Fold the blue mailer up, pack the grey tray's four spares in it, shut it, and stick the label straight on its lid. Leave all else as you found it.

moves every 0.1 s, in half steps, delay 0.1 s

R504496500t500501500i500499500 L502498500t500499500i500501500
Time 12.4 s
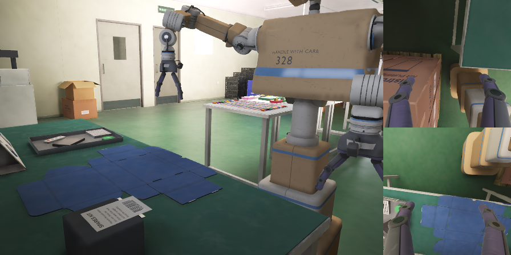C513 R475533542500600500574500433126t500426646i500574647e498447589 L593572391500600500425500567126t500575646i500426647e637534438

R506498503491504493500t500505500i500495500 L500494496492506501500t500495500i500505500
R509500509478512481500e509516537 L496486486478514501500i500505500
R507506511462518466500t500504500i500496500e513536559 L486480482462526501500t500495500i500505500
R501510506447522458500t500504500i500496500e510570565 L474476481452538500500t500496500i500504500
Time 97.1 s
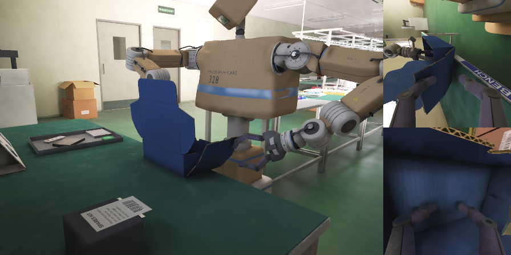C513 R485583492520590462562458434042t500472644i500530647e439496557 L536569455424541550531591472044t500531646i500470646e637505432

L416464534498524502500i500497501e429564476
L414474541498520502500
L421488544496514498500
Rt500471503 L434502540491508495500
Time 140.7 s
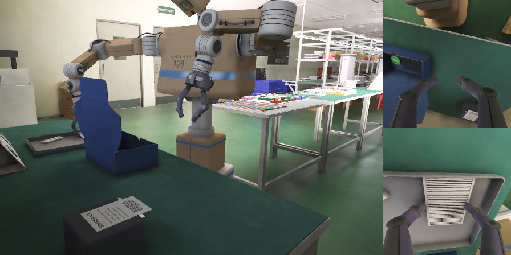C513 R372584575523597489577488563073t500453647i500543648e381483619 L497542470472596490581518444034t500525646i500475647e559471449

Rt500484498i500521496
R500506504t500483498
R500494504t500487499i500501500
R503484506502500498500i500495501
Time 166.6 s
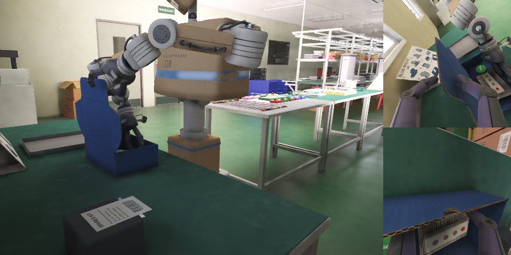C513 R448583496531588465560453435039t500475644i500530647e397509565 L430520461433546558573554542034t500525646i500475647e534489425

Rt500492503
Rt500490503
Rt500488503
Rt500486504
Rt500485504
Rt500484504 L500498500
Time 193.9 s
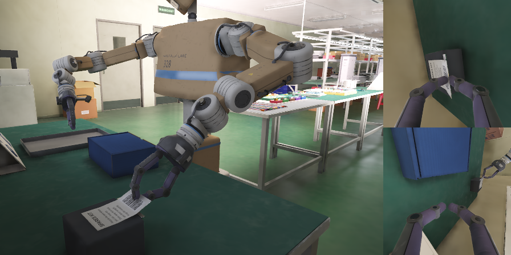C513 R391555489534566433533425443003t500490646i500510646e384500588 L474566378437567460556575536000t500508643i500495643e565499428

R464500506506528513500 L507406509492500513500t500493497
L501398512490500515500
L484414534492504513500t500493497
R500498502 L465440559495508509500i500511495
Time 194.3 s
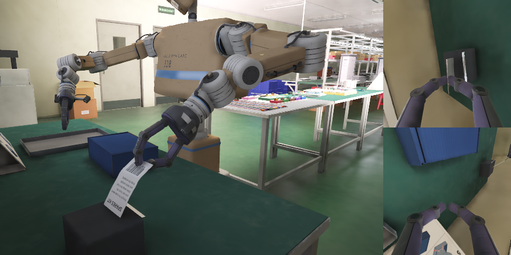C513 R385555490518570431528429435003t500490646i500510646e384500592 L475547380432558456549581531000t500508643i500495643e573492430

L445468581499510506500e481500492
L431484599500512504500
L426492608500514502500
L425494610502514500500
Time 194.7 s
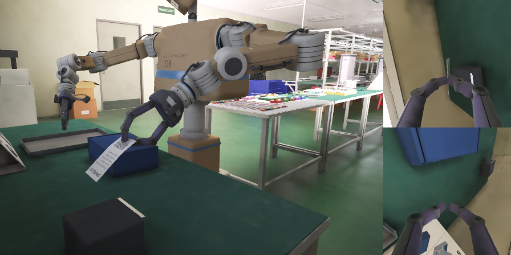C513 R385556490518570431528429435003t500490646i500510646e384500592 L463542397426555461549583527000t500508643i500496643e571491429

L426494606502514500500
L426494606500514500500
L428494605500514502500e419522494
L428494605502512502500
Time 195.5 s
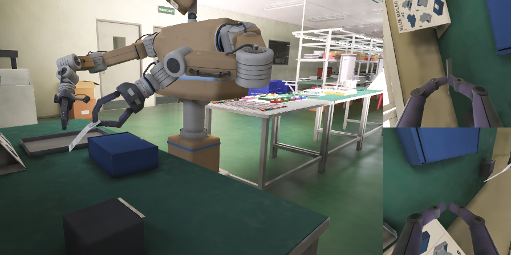C513 R384556490518570431528429435003t500490646i500510646e384500592 L432540440420555476552583518000t500508643i500496643e540502427

L426492606502512502500e395508531
L428494605500512502500e402508538
L430494605500514500500e407508544
L437494596502512500500e417506546
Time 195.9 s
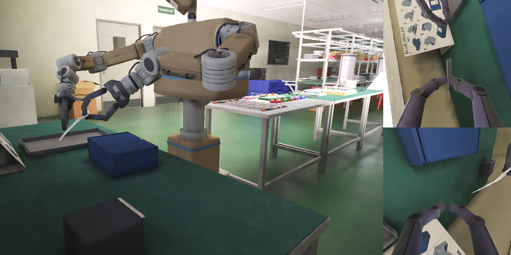C513 R384555490518570431528429435003t500490646i500510646e384500592 L416540462418555484553583514000t500508643i500496643e519504433

L461494561502508500500
L487496524
L502496502
hold
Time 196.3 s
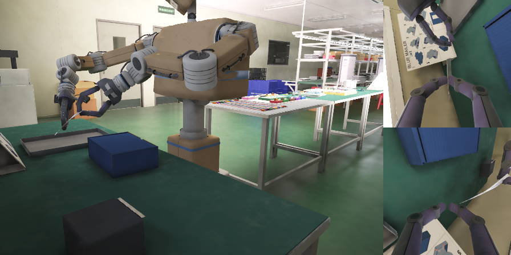C513 R384556490518570431528429435003t500490646i500510646e384500592 L408540473418556488554583512000t500508643i500496643e507505440

hold
hold
R504498500 L504496500t500492497i500510496
L506496497
hold
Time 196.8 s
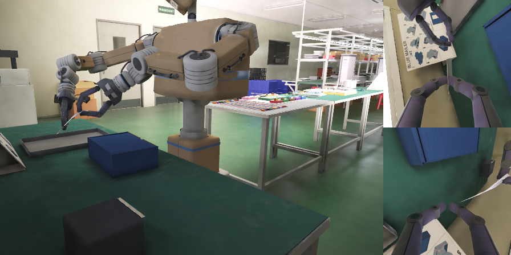C513 R384556490518570431528429435003t500490646i500510646e384500592 L408539473418556488554583512000t500508643i500495644e507505440

Lt500491496i500512495
R502498500 L504498500
hold
B498499502
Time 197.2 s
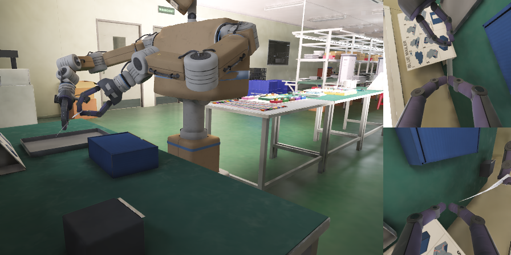C513 R384556490518570431528429435003t500490646i500510646e384500592 L409539472418556488554583512000t500507644i500495644e508505439

B489494512
B476487527
B462480543
B453475553
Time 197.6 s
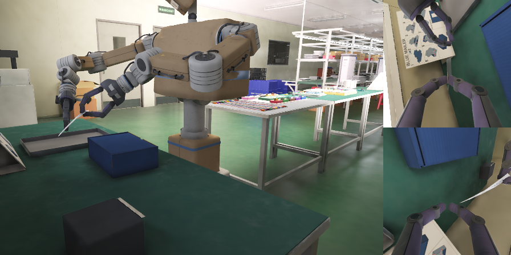C513 R388556489521571432531430436003t500490646i500510646e384500593 L413540473418556486554583514000t500507644i500495644e513505444

B450472557
B450472557
B456476550
B465482539
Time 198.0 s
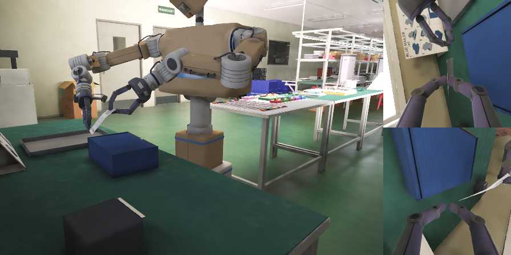C513 R407555495531570436540429442003t500490646i500510646e386500595 L434539483421555473551583522000t500507644i500495644e537505468

B480489523
hold
hold
hold
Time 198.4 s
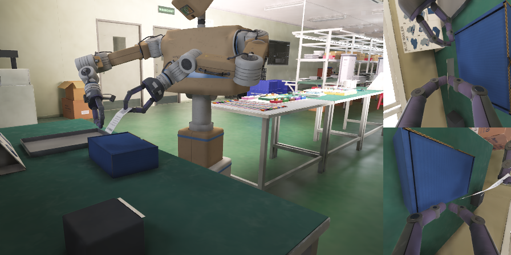C513 R415556498536570439545429445003t500490646i500510646e387500595 L443539488424556467549583526000t500507644i500495644e547505482

hold
hold
hold
hold
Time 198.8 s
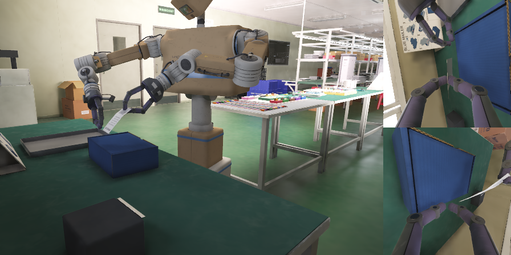C513 R415556498536570439545429445003t500490646i500510646e387500596 L443539487424556467549583526000t500507644i500495644e547505482

hold
hold
hold
L497516506498498500500
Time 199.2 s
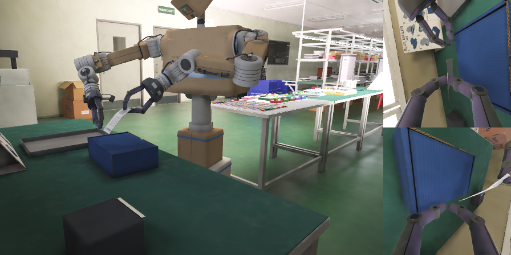C513 R415556498536570439545429445003t500490646i500510646e387500596 L443540487424556467549583526000t500507644i500495644e547505482

L491536511496496498500
L490546513496494497500
L492544515498494496500
L497542512
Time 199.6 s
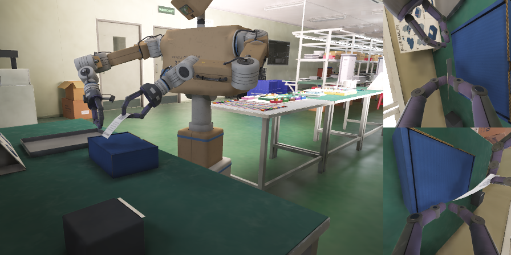C513 R415556498536570439545429445003t500490646i500510646e387500596 L441546489425556464550583525000t500507644i500495644e545508484

L506540513502498496500
L513536510503498494500e495508507
L515534510503500492500
L513532508505500489500
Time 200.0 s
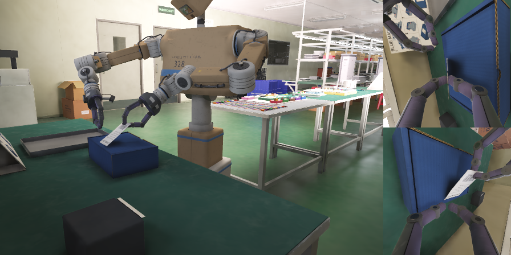C513 R415556498536570439545429445003t500490646i500510646e387500596 L441555491428559463552581527000t500507644i500495644e543511486

L511530509508500485500
L511528509510500483500
L511526507508500483500
L509516505
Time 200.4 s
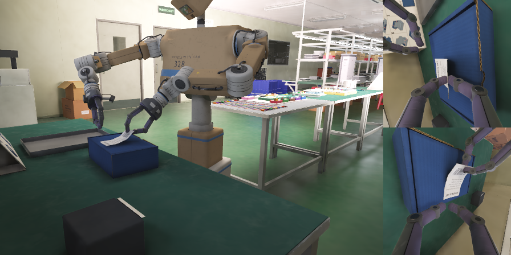C513 R415556498536570439545429445003t500490646i500510646e387500596 L443562493434567466560574531000t500507644i500495644e542514488

hold
hold
hold
hold
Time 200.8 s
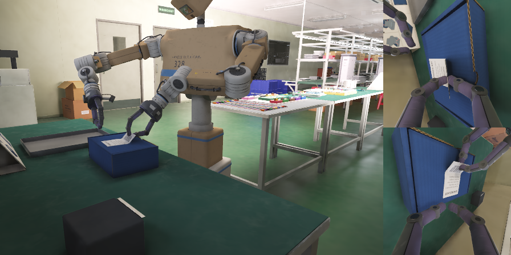C513 R415556498536570439545429445003t500490646i500510646e387500596 L444564493437570467563571532000t500507644i500495644e541515489

R528506468 L500496504500496500500
R555514435 L498494504500494500500
R571518417 L498496504500494500500
R567514423 L500496504500494500500
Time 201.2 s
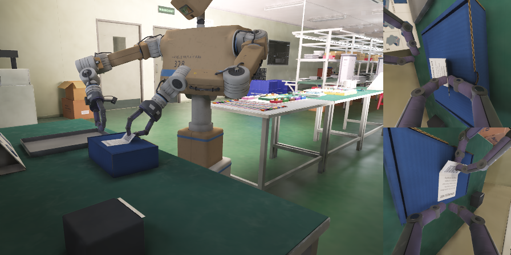C513 R420558492536570439544429445003t500490646i500510646e391501589 L444564494438571466562571534000t500507644i500495644e540515490

R545508452
L502494504500498500500
hold
hold
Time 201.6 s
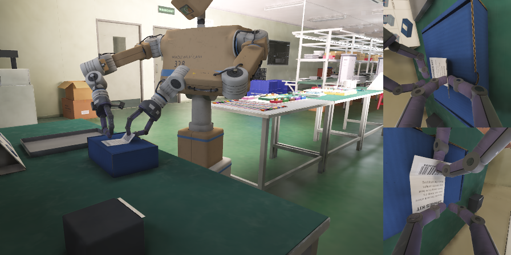C513 R429560481536570439545429445003t500490646i500510646e399502578 L444564494439571464561571536000t500507644i500495644e538516491

R477500539
R454504572500498500500
R447510579 L500498502
R465516557500496500500
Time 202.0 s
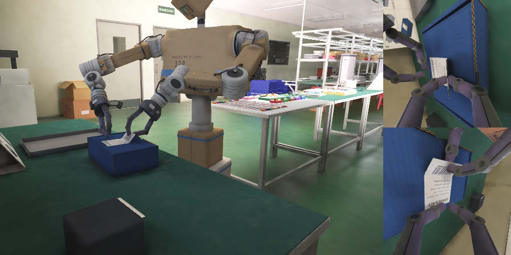C513 R424561487536570439545429445003t500490646i500510646e394503585 L444564494439571464561571536000t500507644i500495644e538516491

R482524530
R497528510
R502520502 L504496500500498500500
L502496502500496500500
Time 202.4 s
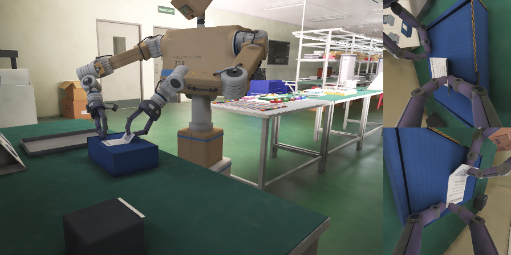C513 R419566495537570439546429446003t500490646i500510646e391506592 L444564494439571464561571536000t500507644i500495644e538516491

L500498504500496500500
Rt500495502 L500498504500496500500
hold
Rt500494503 L500496504500496500500
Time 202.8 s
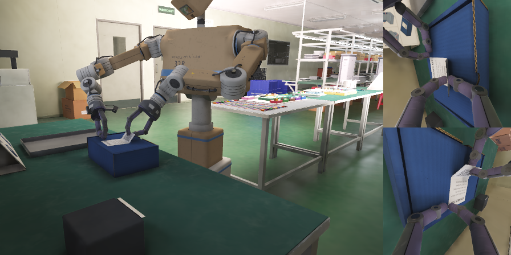C513 R418566495537570439546429446000t500493644i500510646e391506592 L443564494440571463560571537000t500507644i500495645e537516492

Rt500493503
L500496504500496502500
Rt500493503 L500498504500496502500
Rt500492503 L500498504500496500500
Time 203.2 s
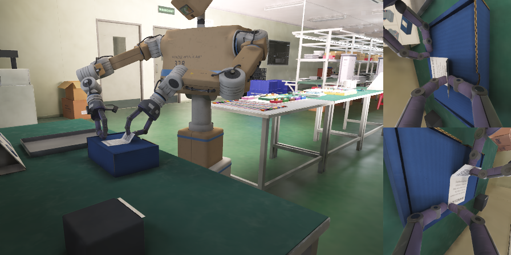C513 R418566495537570439546429446001t500492645i500510646e391506592 L443564494441571461559571539000t500507644i500495645e536517493

hold
Rt500492503
Rt500491503
hold
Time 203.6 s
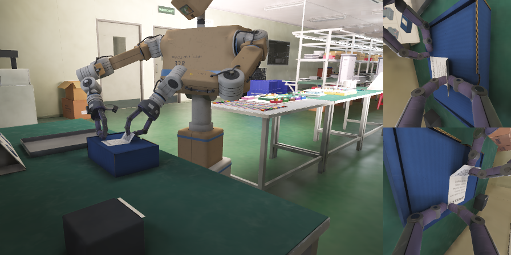C513 R418566495537570439546429446001t500491645i500510646e391506592 L443564495442571460559571540000t500507644i500495645e536517494

Rt500491504 L502496502
Rt500491504 L500492500
Rt500490504 L500486498
L498484496
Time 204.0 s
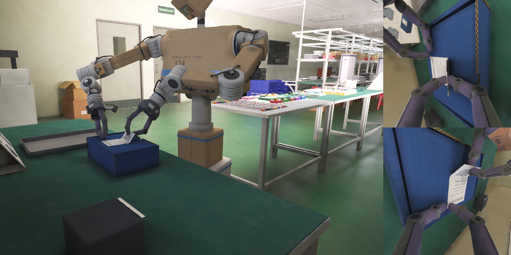C513 R419566495537570439546429446002t500491646i500510646e391506592 L443564495442571460559571540000t500507644i500495645e536517494

L498484496e492490497
Rt500490503 L498484496
L500486496
Rt500489503 L502490498t500491496i500513494
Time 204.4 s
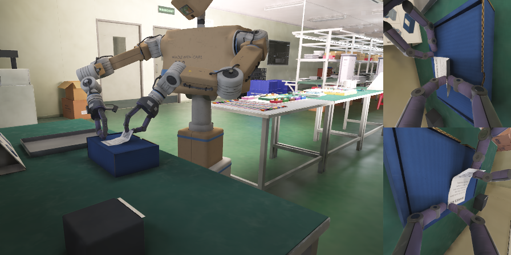C513 R419566495537570439546429446002t500491646i500510646e391506592 L442561494441571460559571540000t500507644i500495645e534516494

hold
hold
hold
Rt500489504 L495490495
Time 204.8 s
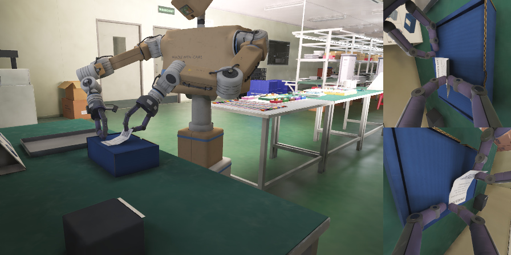C513 R419566495537570439546429446003t500490646i500510646e391506592 L442560493442571460559571540000t500507644i500495645e534516494

L491482491
L486476488
L489476489
L491478491
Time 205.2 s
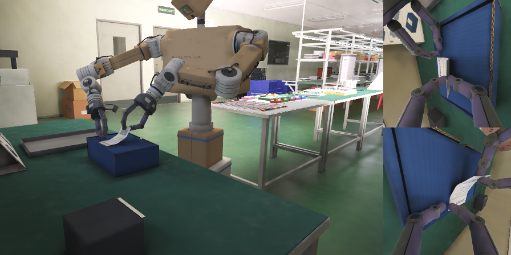C513 R419566495537570439546429446003t500490646i500510646e391506592 L440558492442571460559571540000t500507644i500495645e532515494

L493480493
L495482495
Rt500489503 L496482497
L498482496
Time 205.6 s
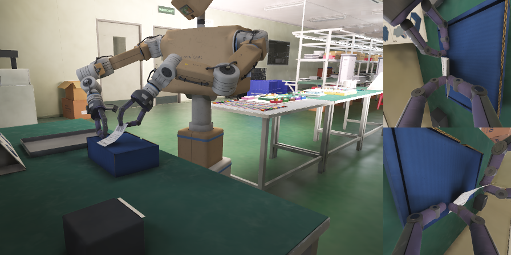C513 R419566495537570439546429446003t500490646i500510646e391506592 L438554490442571460559571540000t500507644i500495645e530513494

L498484496i500514493
Rt500488504
hold
hold
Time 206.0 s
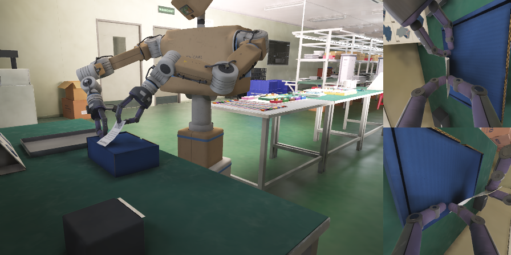C513 R419566495537570439546429446003t500490646i500510646e391506592 L437552489442571460559571540000t500507644i500495645e529512495

hold
L504488503505498505500
Rt500489504 L509480507509496509500
L518484514509498507500
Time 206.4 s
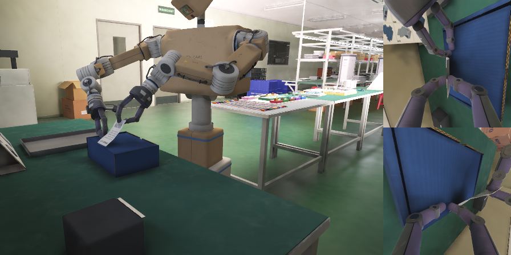C513 R419566495537570439546429446003t500489646i500510646e391506592 L437550490440570461557571542000t500507644i500495645e529512494

L522492517
L516498512
L509498505
Rt500490503
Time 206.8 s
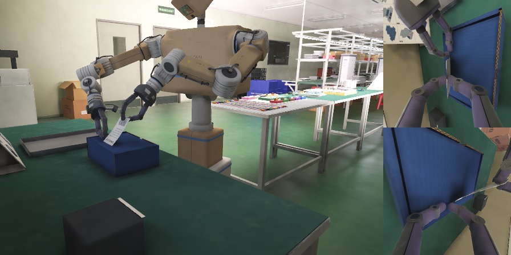C513 R419566495537570439546429446003t500490646i500510646e391506592 L440550492439570463555571544000t500507644i500495645e531515495

hold
L502500502
L507512507e507498495
L513526510
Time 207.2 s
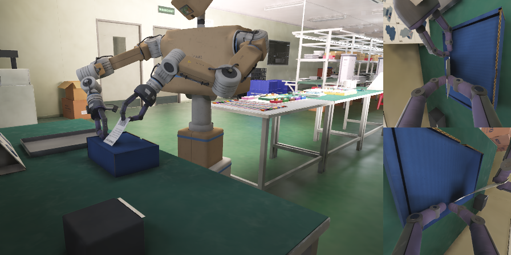C513 R419566495537570439546429446003t500490646i500510646e391506592 L440550492439570463555571544000t500507644i500495645e531515495

L515534510
L515536510
L513534508
L511532507
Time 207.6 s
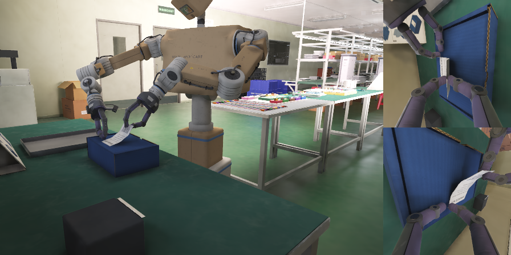C513 R419566495537570439546429446003t500490646i500510646e391506592 L442558494439570463555571544000t500507644i500495645e535517494

L509528507
L509526507
L507516505
hold
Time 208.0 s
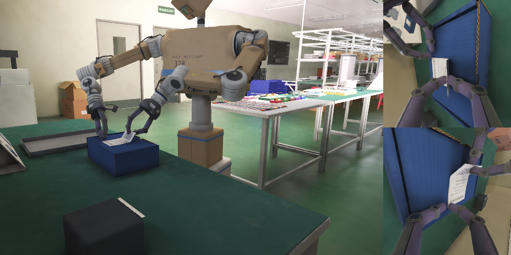C513 R419566495537570439546429446003t500490646i500510646e391506592 L444564495439570463555571544000t500507644i500495645e538518493

hold
hold
R502486502
R506468499
